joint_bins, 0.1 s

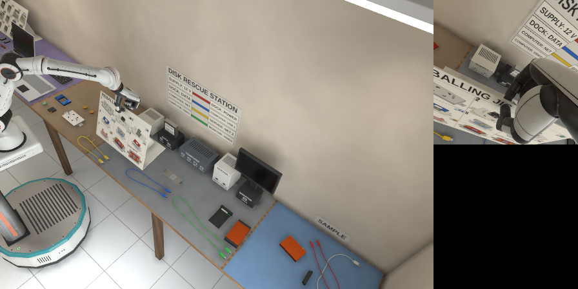R joints 37 24 76 -4 73 -63, 598 -336 338, -24 0 -97, 97 1 -24, 0, tips 24 54 155, 27 73 156, 9 64 89, -14 61 79, -31 59 72. Torso joints 563. Base. Camera -26 -1554 1550, 52 44 -73, 72 -68 11

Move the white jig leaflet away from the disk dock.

121 121 138 128 123 137 0 128 128 128 128 128 128 128 128 128 128 128 128 128 128 128 128 128 128 128
